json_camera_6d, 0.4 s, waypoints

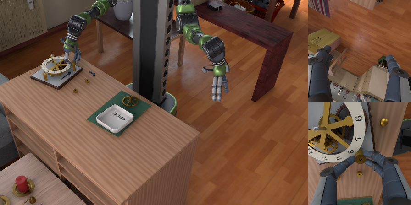R -471 -236 2014, -5 74 67, 60 -52 61, 19, tips 0 -19 144, 12 17 146, -12 18 146. L 309 -40 1585, 11 96 25, 47 -28 84, 126, tips 0 75 145, 12 -74 147, -12 -74 147. Base. Camera 2073, 4 -74 -67
{"right": {"position": [-0.471, -0.236, 2.014], "rotation": [-0.801, -0.431, 0.415, 0.596, -0.519, 0.612], "gripper": 0.019, "thumb": [0.000, -0.019, 0.144], "index": [0.012, 0.017, 0.146], "middle": [-0.012, 0.018, 0.146]}, "left": {"position": [0.309, -0.040, 1.585], "rotation": [-0.876, -0.023, 0.482, 0.469, -0.277, 0.839], "gripper": 0.126, "thumb": [0.000, 0.075, 0.145], "index": [0.012, -0.074, 0.147], "middle": [-0.012, -0.074, 0.147]}, "base": [0.000, 0.000, 0.000]}

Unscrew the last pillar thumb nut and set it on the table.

{"right": {"position": [-0.471, -0.237, 2.015], "rotation": [-0.148, -0.667, 0.730, 0.988, -0.069, 0.137], "gripper": 0.026, "thumb": [0.000, -0.022, 0.144], "index": [0.012, 0.021, 0.146], "middle": [-0.012, 0.022, 0.146]}, "left": {"position": [0.309, -0.039, 1.585], "rotation": [-0.876, -0.024, 0.482, 0.469, -0.277, 0.839], "gripper": 0.126, "thumb": [0.000, 0.075, 0.145], "index": [0.012, -0.074, 0.147], "middle": [-0.012, -0.074, 0.147]}, "base": [0.000, 0.000, 0.000]}
